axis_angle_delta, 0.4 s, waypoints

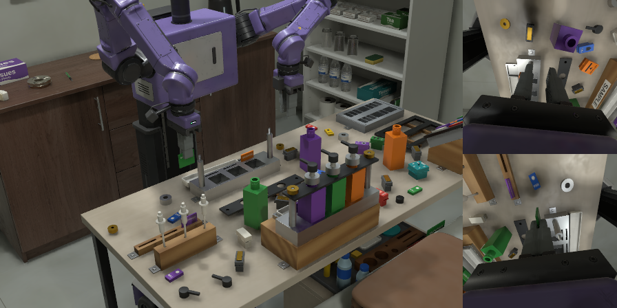R 416 -278 190, 0 -1 -100, -100 5 0, 3. L 429 103 199, 0 -1 -100, 98 -20 0, 26. Base. Camera 1576 -1066 926, -68 56 -47, 65 76 -5

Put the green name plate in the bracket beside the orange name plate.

right position: -4.9 14.6 -0.5; rotation: 0.73 0.67 0.14 0.6; gripper: 0.0
left position: 11.2 11.4 0.6; rotation: 0.06 -0.03 -1.00 6.6
